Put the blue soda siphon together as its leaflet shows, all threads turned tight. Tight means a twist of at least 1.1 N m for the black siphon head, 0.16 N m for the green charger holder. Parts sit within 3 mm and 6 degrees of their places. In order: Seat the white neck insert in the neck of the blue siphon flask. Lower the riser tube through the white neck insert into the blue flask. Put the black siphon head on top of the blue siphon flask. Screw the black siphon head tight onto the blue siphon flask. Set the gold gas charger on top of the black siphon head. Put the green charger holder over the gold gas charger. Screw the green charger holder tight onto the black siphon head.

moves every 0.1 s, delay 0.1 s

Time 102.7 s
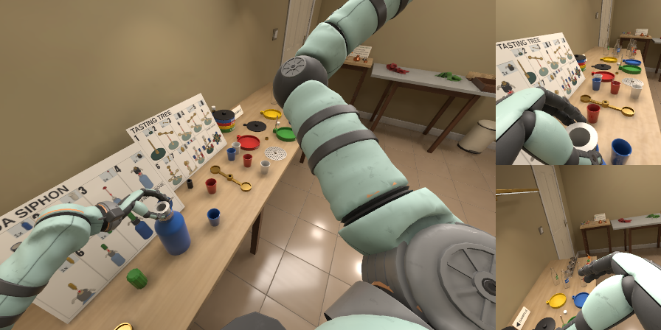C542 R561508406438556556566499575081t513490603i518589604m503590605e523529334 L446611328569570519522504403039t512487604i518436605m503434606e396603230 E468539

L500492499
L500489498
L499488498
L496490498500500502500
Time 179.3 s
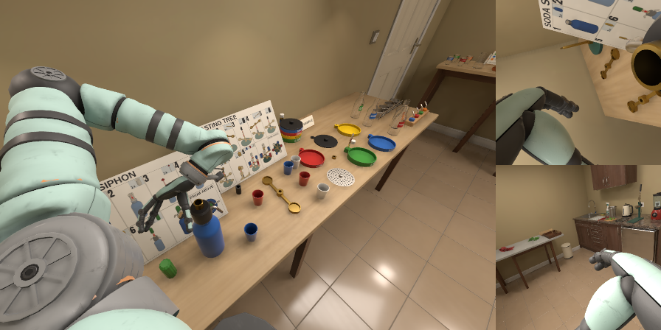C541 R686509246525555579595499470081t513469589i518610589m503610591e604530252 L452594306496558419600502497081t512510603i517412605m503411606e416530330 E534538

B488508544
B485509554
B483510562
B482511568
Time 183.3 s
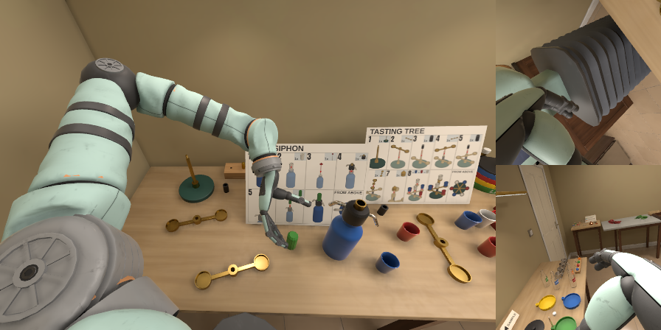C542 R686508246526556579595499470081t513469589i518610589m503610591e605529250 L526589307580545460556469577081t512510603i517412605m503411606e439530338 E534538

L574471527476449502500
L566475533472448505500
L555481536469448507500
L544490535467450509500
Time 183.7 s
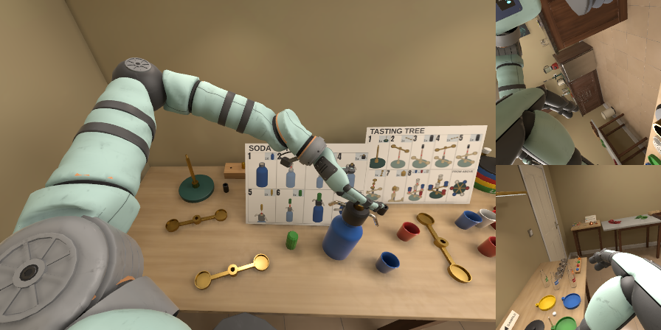C542 R686508245526556579595499470081t513469589i518610589m503610591e605529250 L560577320589545512485503599081t512510603i517412605m503411606e451531340 E534538

L532498532466452511500
L521506526466454513500e526507500
L512513518468457514500e524511500
L504518510470461515500e523510500
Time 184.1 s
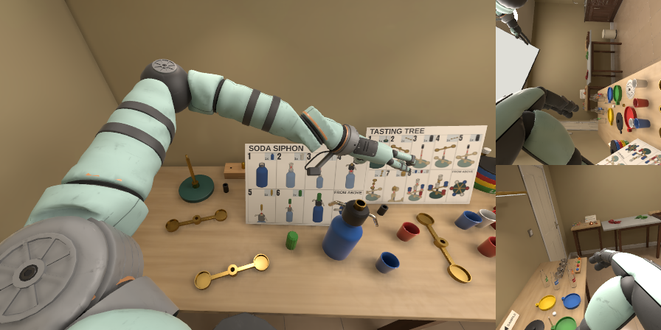C542 R686508246526556579595499470081t513469589i518610589m503610591e604529250 L575578335557573537422535552081t512510603i517412605m503411606e462532340 E534538

L498520502472464516500e523508498
L493519495475468517500e522507497
L490516491478472516500e520503496
L487514487482476516500e518504496
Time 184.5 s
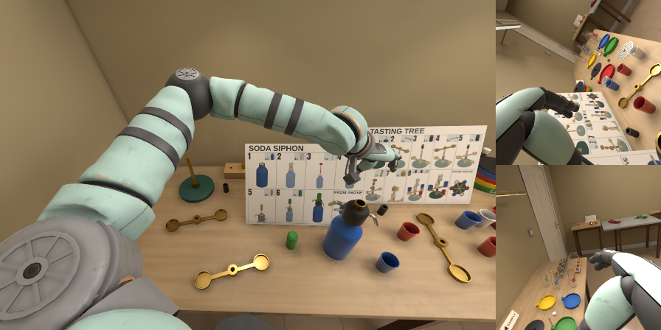C542 R686508245526556579595499470081t513469589i518610589m503610591e604529250 L574588337518596521403521488081t512510603i517412605m503411606e472535339 E534538

L487511485485480515500e517505496
L487508485488484513500e515503496
L489506486491488511500e510502497
L491503489493492509500e508504498
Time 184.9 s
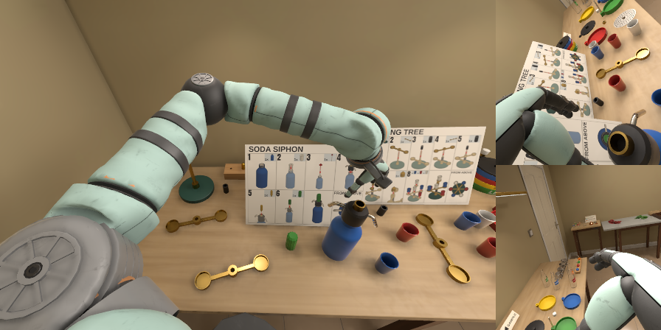C541 R686509246526555579595499470081t513469589i518610589m503610591e604530250 L568594330493600498410493456081t512510603i517412605m503411606e478537338 E534538

L493501493496494506500e507502498
L495500496498497504500e504503499
Le503501499
L498499499500500500500
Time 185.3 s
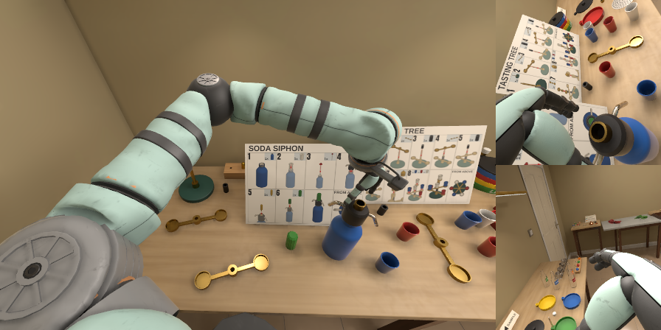C542 R686508245526556579595499470081t513469589i518610589m503610591e604529250 L565595326483598490416480449081t512510603i517412605m503411606e480537337 E534538

hold
hold
L499498500
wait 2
L498498500
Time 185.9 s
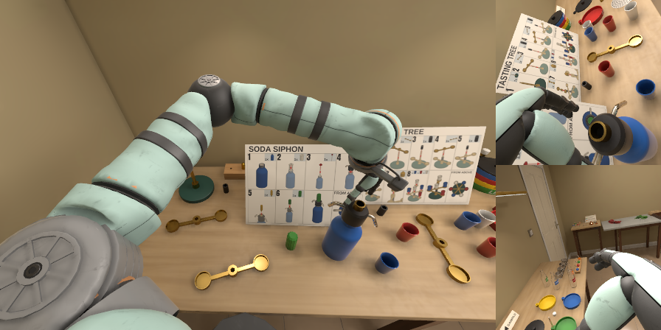C541 R686509246526556579595499470081t513469589i518610589m503610591e604530250 L565596326483598490416480449081t512510603i517412605m503411606e481538337 E534538

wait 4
R499498499500501499500 L498498499
R501498499499504498500
R504498499498509497500e505519501
R506497500498513494500e508529501
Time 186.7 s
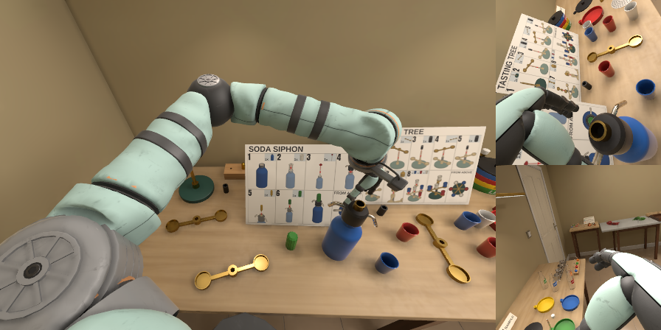C541 R686509245527555579595498468081t513469589i518610589m503610591e605531251 L565595326483598490416480449081t512510603i517412605m503411606e481537337 E534538

R507496504498515491500e508536501
R506496512497516487500e507545500
R503498524496515482500e506556497
R497503539496511478500e504562493
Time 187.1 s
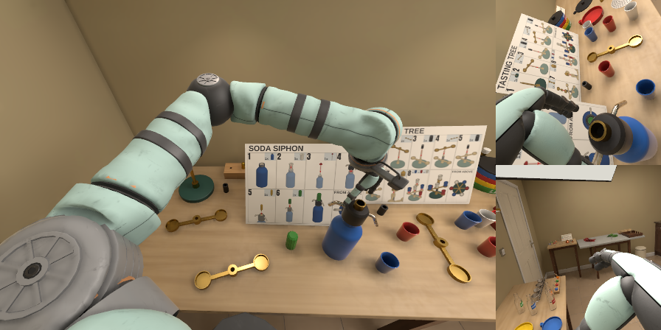C542 R690507246548554569586487450081t513469589i518610589m503610591e608546251 L565595326483598490416480449081t512510603i517412605m503411606e480537337 E534538

R489514557495504477500e501568487
R479530575495495476500e497572479
R467552589496486478500e491575472
R452577596497477483500e486574464
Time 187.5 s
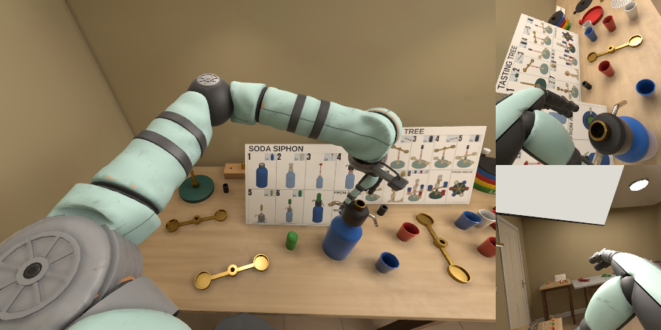C542 R689511266572539557570457442081t513469589i518610589m503610591e608575245 L565595326483598490416480449081t512510603i517412605m503411606e480537337 E534538

R435602593497469490500e480571458
R418621581498463499500e474564452
R402632563499461508500e470556448
R390632541500461516500e468547446
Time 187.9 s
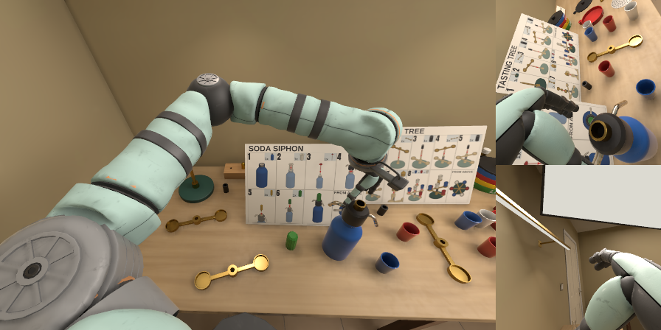C542 R660557312548530583577441477081t513469589i518610589m503610591e599606228 L565595326483598490416480449081t512510603i517412605m503411606e480537337 E534538

R384624518500464522500e467537447
R385607499500468526500e468527450
R392586487500472527500e472519455
R405565480499477526500e477512463
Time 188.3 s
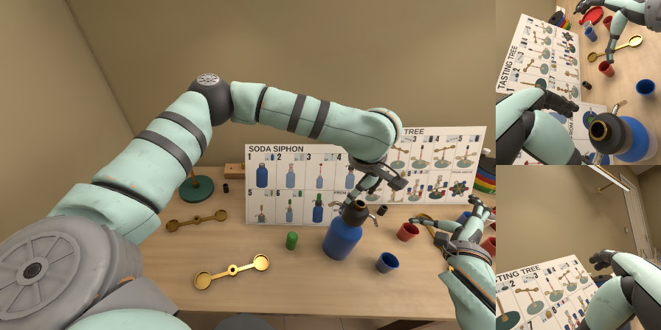C542 R609611323491534594592466521081t513469589i518610589m503610591e583624206 L565595326483598490416480449081t512510603i517412605m503411606e481537337 E534538

R422546478499482522500e482507470
R444529482500488516500e489503479
R468515489500493510500e496501489
R487505495e501500496
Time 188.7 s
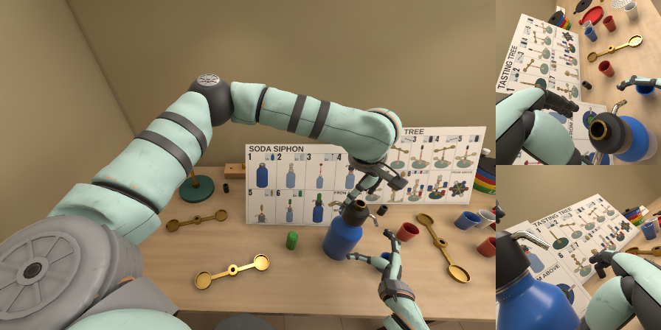C541 R574633314457525587589496545081t513469589i518610589m503610591e572628193 L565595326483598490416480449081t512510603i517412605m503411606e481537337 E534538

Re503499500
hold
hold
hold
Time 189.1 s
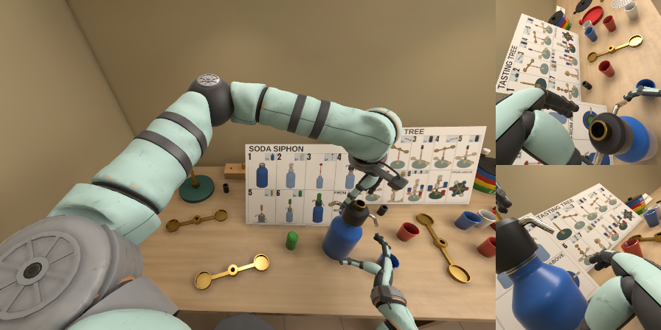C542 R571634313454524586588500547081t513469589i518610589m503610591e572628191 L565595326483598490416480449081t512510603i517412605m503411606e481537337 E534538

hold
hold
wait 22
R498500505t500501501i500499501m500499501
R495502511t500506506i500493506m500493506
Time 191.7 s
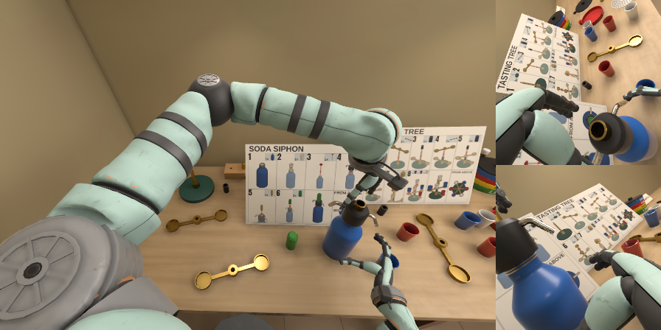C541 R571634313454524586588500547081t513469589i518610589m503610591e572628191 L565595326483598490416480449081t512510603i517412605m503411606e481537337 E534538

R492505519t500509508i500491507m500492506 L499499500
R490506524499499501500t500510507i500494504m500496502
R490505522t500498498m500498501
R491503516500500500500t500499499i500497503m500497503
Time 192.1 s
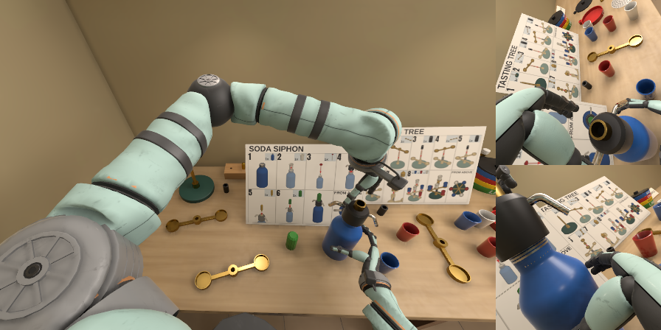C542 R568637322453524585588501548081t513477597i518602595m503604596e569629199 L565595327483598490416480449081t512510603i517412605m503411606e481537337 E534538

R494501509
R497500505t500502501i500497502
Rt500503502
Rt500504502i500493503m500497501
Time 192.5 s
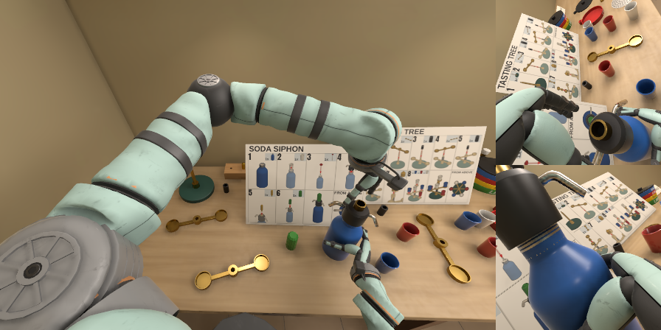C542 R566638327453523585588501548081t513476595i518600598m503601599e566630205 L565595326483598490416480449081t512510603i517412605m503411606e481537337 E534538

R499499499
Rt500504502i500497502
Ri500496502m500497501
hold
Ri500495502m500497501
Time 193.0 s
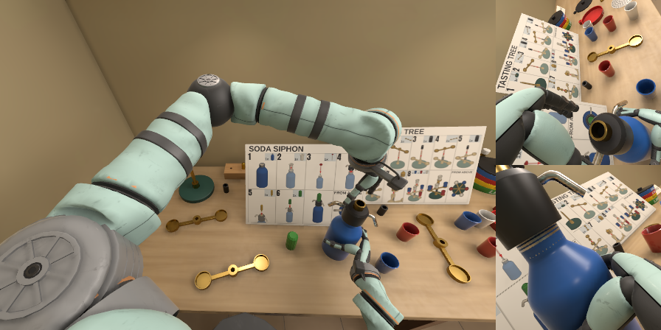C542 R565638327453524585588501548081t513480598i518595600m503598600e566630205 L565595327483598490416480449081t512510603i517412605m503411606e481537337 E534538

Rt500502501m500498502
Rt500503501m500498501
Ri500498501m500498501
Rt500503501i500497502m500498501
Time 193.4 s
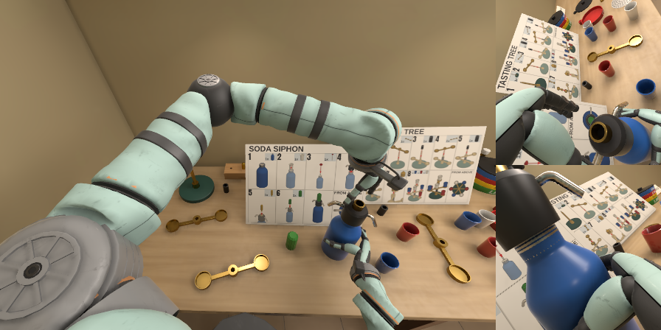C542 R565638327453524585588501548081t512484599i518591602m503595602e566630205 L565595327483598490416480449081t512510603i517412605m503411606e481537337 E534538

Rm500498501
Ri500497502m500498501
Rt501502501i500496502m500498501
Ri500496502m500498501
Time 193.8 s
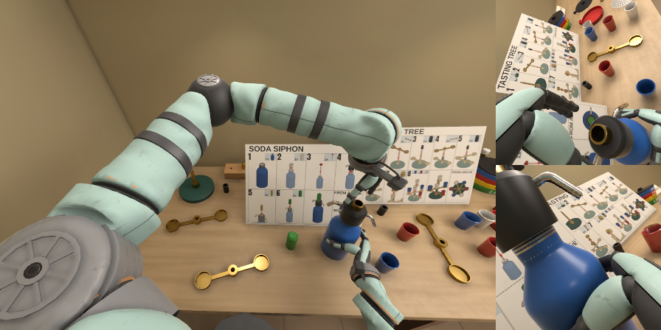C542 R565638327453524585588501548081t512486600i518590604m503592603e566630205 L565595327483598490416480449081t512510603i517412605m503411606e481537337 E534538

Ri500495502m500498501
R499499500t500501501
R499500500
R499501500
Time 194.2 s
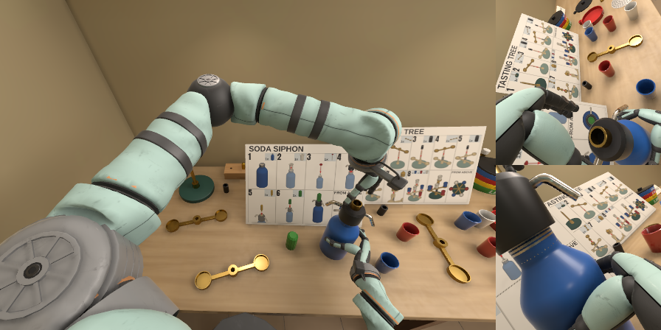C541 R565638327453524585588501548081t513486601i518589604m503590604e566630205 L565595327483598490416480449081t512510603i517412605m503411606e481537337 E534538

R499502500
R499502500t499502500
R499502499t499504501i499495501m500498501
Ri499496501
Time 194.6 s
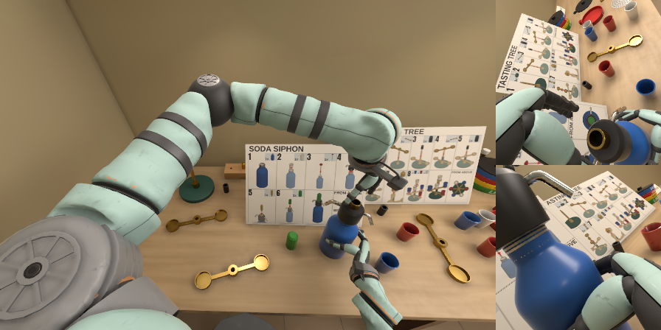C541 R565639327453524585588501548081t513487601i518587605m503590604e566630205 L565595327483598490416480449081t512510603i517412605m503411606e481537337 E534538

R499499500t499504501m500498501
Rt499506502i500496501m500497501
Rt499507502i500494501m500497501
Rt499507503i500493502m500497501
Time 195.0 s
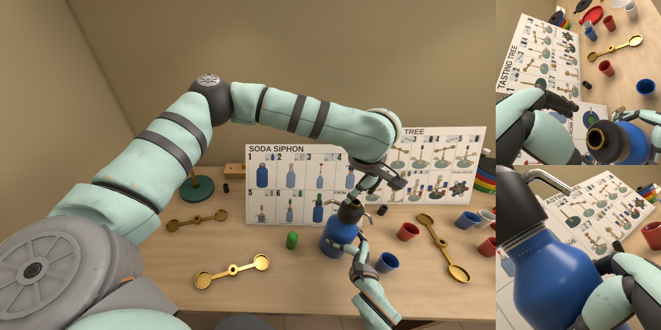C541 R565640327453524585588501548081t513489602i518586605m503588605e565630205 L565595327483598490416480449081t512510603i517412605m503411606e481537337 E534538

Rt499509503i500493502m500497501
Rt499511503i500492502m500497500
R500499500t499512503i500490502m500497500
Rt499513503i499488503
Rt499515503m500497500
Rt499516503i499487502
hold
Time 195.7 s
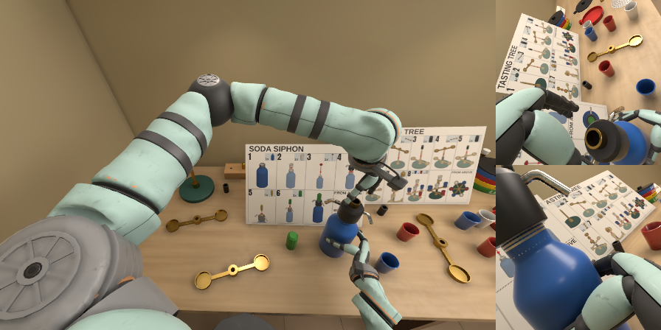C541 R566640327453524585588501548081t513489603i518587605m504583606e565630205 L565595327483598490416480449081t512510603i517412605m503411606e481537337 E534538

Rt499518503i500485502m500497500
hold
Rt499519503i500486503m500495501
Rt498520503m500494501
Rt499512502i499491502m500496500
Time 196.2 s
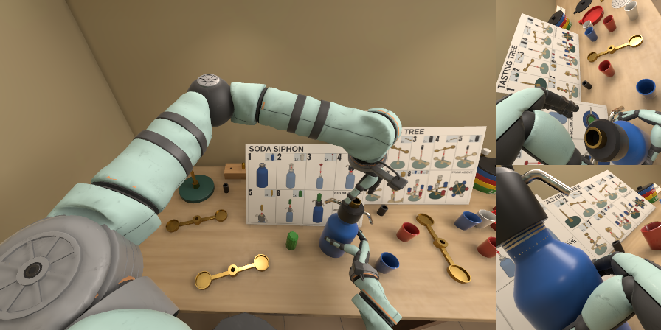C542 R566640327453524585588501548080t513491603i518584605m504584606e565630205 L565595327483598490416480449081t512510603i517412605m503411606e481537337 E534538

Rt500502501i500497501m500499500
R499498499t500499500i500499500m500501500
Rt500499500i500499500m500502500
Rt500500501i500499500m500503500
Rt500499500i500501500m500503500
Rt500497499i500506498m500508498
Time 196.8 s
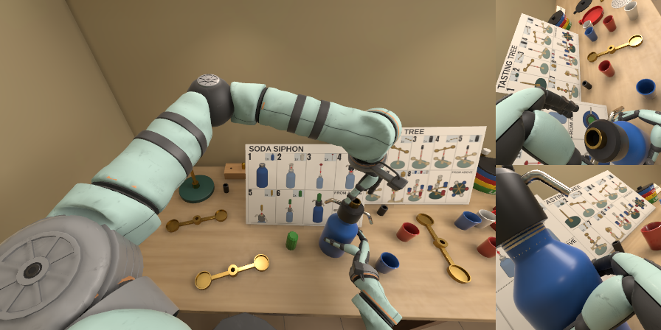C542 R566640327453524585588501548081t513487602i518587605m504585606e565630205 L565595326483598490416480449081t512510603i517412605m503411606e481537337 E534538

Rt500492495i499512494m500512494
Rt503490493i499513491m500512493
Rt499493494
Rt499499498i500504496
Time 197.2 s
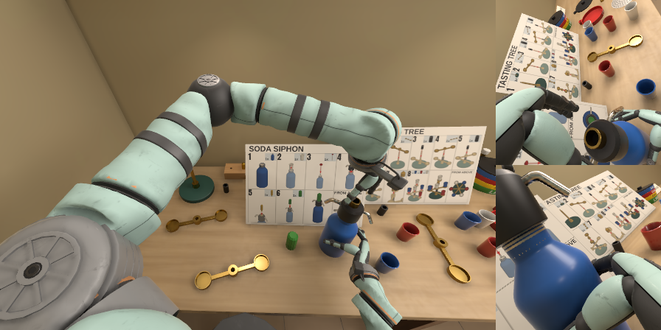C542 R566640327453524585588501548081t513478598i518597601m503596601e565630205 L565595327483598490416480449081t512510603i517412605m503411606e481537337 E534538

Rt498502501i501500500m500502499
Rt500502501
Ri500498501
hold
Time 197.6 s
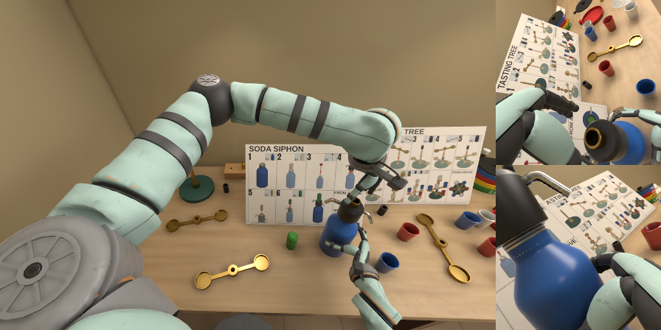C542 R566640327453524585588501548081t512478597i518601597m503600599e565630205 L565595327483598490416480449081t512510603i517412605m503411606e481537337 E534538

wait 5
R499498500
R497497501
R495496503
R494495504500500499500
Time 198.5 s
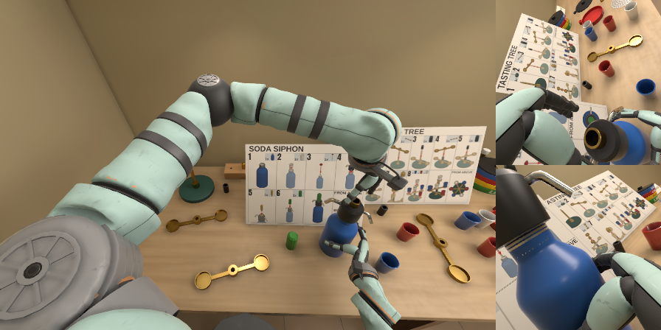C542 R565639327453524585588501548081t513478597i518600597m503601599e565630205 L565595327483598490416480449081t512510603i517412605m503411606e481537337 E534538

R496496503
R497497501
hold
hold
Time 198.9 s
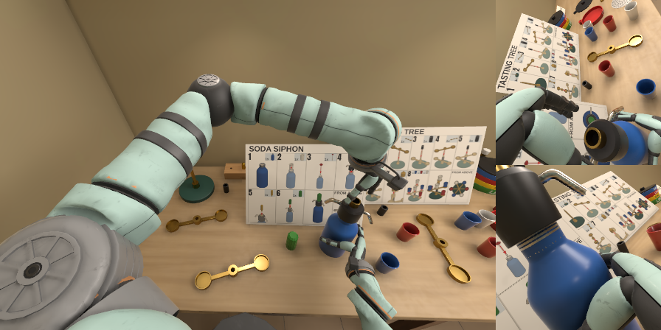C542 R563638329453524585588500548081t513478597i518600597m503601599e564630207 L565595326483598490416480449081t512510603i517412605m503411606e481537337 E534538

hold
Rt500501501i500499501m500498502
Rt500504503i500496503m500495504
hold
Rt500504502i500495503m500494503
Rt500503501i500501499m500494503
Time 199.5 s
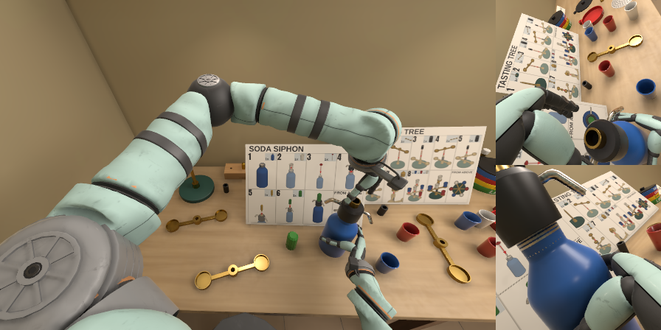C542 R563638329453524585588500548081t513481599i518597599m503597602e564630207 L565595327483598490416480449081t512510603i517412605m503411606e481537337 E534538

R499498500m500494503
Rt500498499m500495502
Rt500496498m500495501
Rm500495500
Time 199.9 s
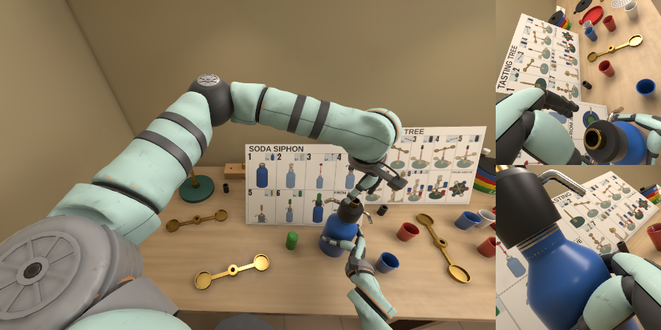C542 R563638329453524585588500548081t513484600i518598599m504590605e564630207 L565595326483598490416480449081t512510603i517412605m503411606e481537337 E534538

Ri500501500m500495500
Rm500495500
Rm500495500
Rt500504502i500497501m500499500
Rt500509503i500494502m500498500
Rt500513504i500491503m500496500
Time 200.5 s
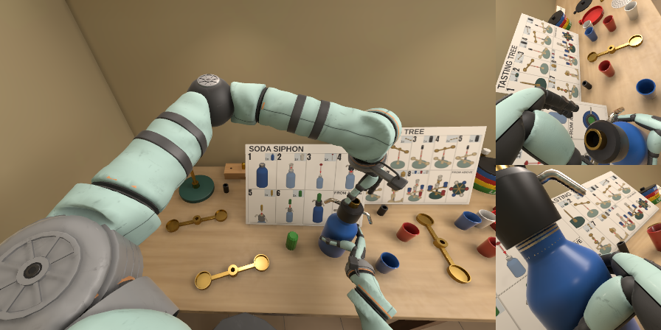C542 R563638329453524585588500548081t513481599i518599599m504584605e564630207 L565595326483598490416480449081t512510603i517412605m503411606e481537337 E534538

Rm500495501
Rt501507502i500494502m500492500
Ri500496502m500492500
Ri500497502m500491500
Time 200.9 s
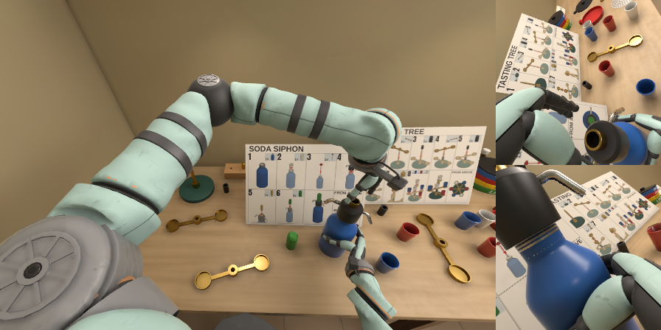C542 R563638329454524585588500548081t512492602i518590602m504583605e564630207 L565595327483598490416480449081t512510603i517412605m503411606e481537337 E534538

Rt501503501m500491500
Rt500512503i500491503m500488500
Rt501531501i499478503m500481498
Rt502549495i499467501m500475496
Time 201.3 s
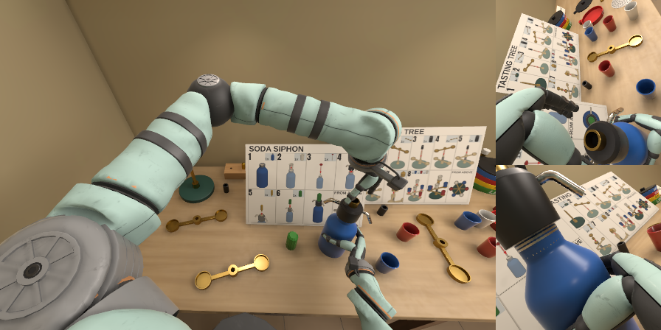C542 R563638329454524585588500548080t513492603i518587603m504581606e564630207 L565595327483598490416480449081t512510603i517412605m503411606e481537337 E534538

R499500499
R499501499t502547495i500473501m500474496
R500502500
R500503500
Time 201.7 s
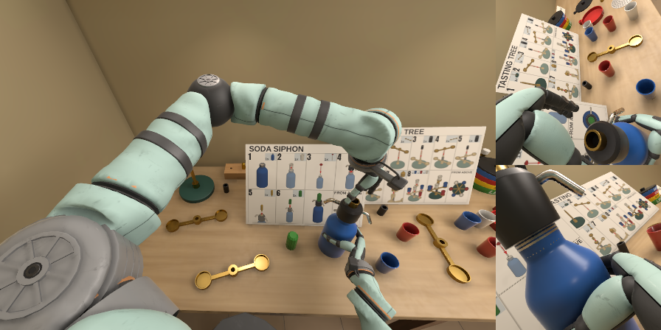C541 R563638329453524585588499548074t513495603i518583603m504582606e564630207 L565595327483598490416480449081t512510603i517412605m503411606e481537337 E534538

R500504500
hold
hold
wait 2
R500504500
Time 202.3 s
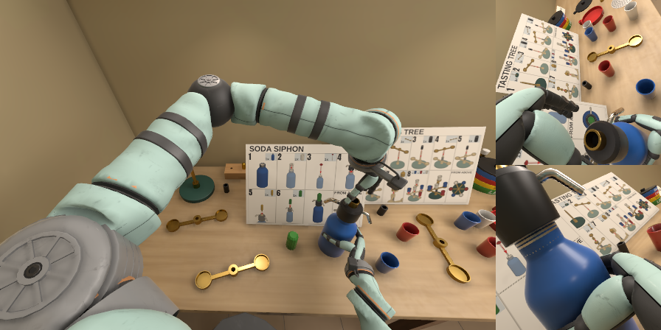C541 R564639329454524585588499548075t515495604i519584603m504582606e564630208 L565595327483598490416480449081t512510603i517412605m503411606e481538338 E534538

Rt499545494i498472501m499472496
hold
hold
hold
hold
hold
hold
Rt497544495i498471502
hold
hold
hold
Rt497543495i498471501
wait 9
Rt496544495i498470501m500471496
hold
hold
L500503501t500491502i500505501m500504500
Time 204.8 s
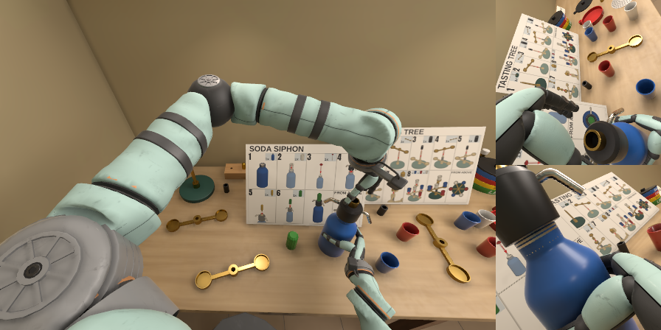C541 R564639329454524585588499548076t515495604i519584603m505583606e564630208 L565595327483598490416480449081t512510603i517412605m503411606e481538338 E534538

L500508502i500505501m500505500
L500517503t500492501i500504500
L500524503i500500499m500504500
L499524503i500497499m500504500
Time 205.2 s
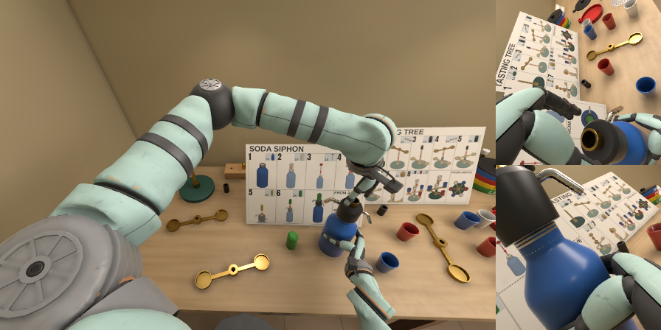C541 R564639329454524585588499548076t515495604i519584603m506583606e564630208 L565598328483598490416480449074t513503605i517419607m503414606e482540338 E534538

L499520502m500504500
L500513500t500497501i500494499m500500499
L500507499t500491501i500499500m500501500
L500502500t500501500i501498499m500501500
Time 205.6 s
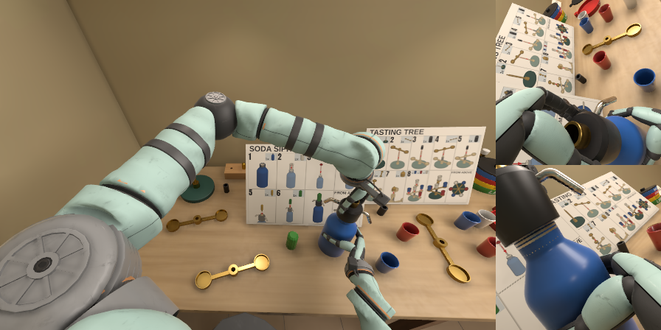C541 R564639329454524585588499548076t515495604i519584603m506583606e564630208 L565609328483598490416480449069t513501605i517420607m503419605e482546339 E534538

Li501500499
L500499500i500499499
hold
Li500497498
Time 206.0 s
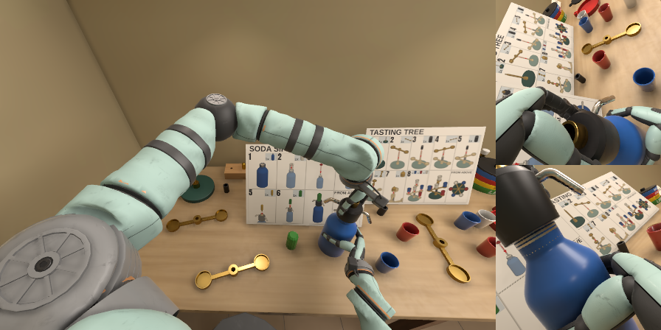C541 R564639329454524585588499548076t515495604i519584603m506583606e564630208 L565609328483598490416480449068t512501605i517421607m503420605e482547339 E534538

Lt500501500i500496498
Rt497544494i498470501 Li500496498
L501500500t500497501i500494499m500501500
Lt501490501i500498500m500503500
R500503500 Lt501484501i500504501m500505500
Lt501484500m500505500
Li500506501m500504500
